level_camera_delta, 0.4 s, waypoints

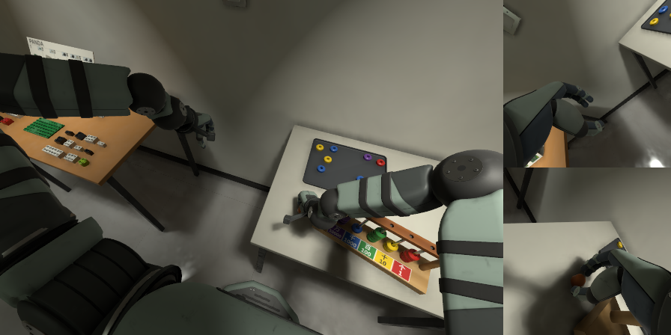R 176 670 300, 0 100 0, 8 0 100, 30, tips 13 18 104, 20 61 105, 6 60 105, -9 34 55. L -137 453 428, 0 100 1, -22 1 -97, 38, tips 13 -14 104, 20 -64 106, 5 -65 105, -8 -34 55. Base. Head 21 54. Camera 693, 0 81 58, 100 0 0

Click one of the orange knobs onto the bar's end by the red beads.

R501507499500500500487t500505500i500491500m500491500r500500500 L500500500500500500501t500500500m500500500r500501499 B500500500 E499500
